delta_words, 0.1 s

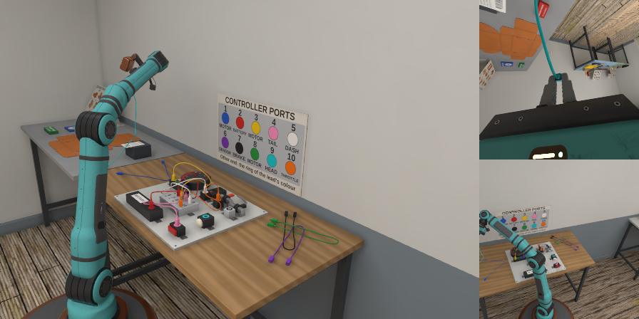R -560 292 1834, -79 60 12, -15 0 -99, 12. Base. Camera 725, 1 33 94, 100 -3 0

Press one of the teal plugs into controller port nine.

R right 33 up 58 away 29 cw 6 close 12 B500500500
